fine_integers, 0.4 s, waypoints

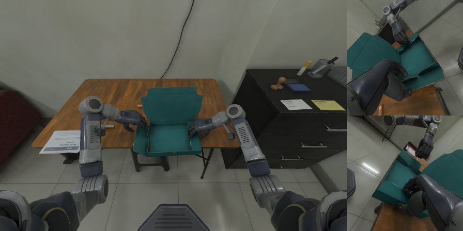R 484 -123 49, 2 20 -98, 3 98 20, 34, tips 15 23 124, 21 72 125, 4 72 126, -13 72 122, -27 74 109. L 490 187 108, 12 -6 -99, -21 98 -8, 35, tips 15 -22 124, 21 -71 125, 4 -71 125, -13 -72 121, -27 -74 109. Base. Head 0 48. Camera 112 0 639, 67 0 -74, 0 -100 0
48443,-12265,4879,566,31130,3182,3412,1548,2284,12377,2137,7165,12541,391,7227,12552,-1264,7222,12156,-2728,7411,10937,48952,18655,10826,-3201,30118,-1103,3457,1498,-2181,12407,2106,-7137,12495,382,-7139,12516,-1288,-7189,12125,-2724,-7394,10943,0,0,0,6,8383

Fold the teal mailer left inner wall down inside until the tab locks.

48383,-12241,4553,545,31197,3086,3380,1618,2506,12343,2117,7201,12523,379,7494,12723,-1267,7217,12160,-2719,7450,10953,46535,25183,11931,-2227,30984,-2604,3564,1487,-2177,12407,2100,-7164,12497,378,-7093,12516,-1285,-7194,12121,-2712,-7392,10945,-4,-1,0,-21,8390
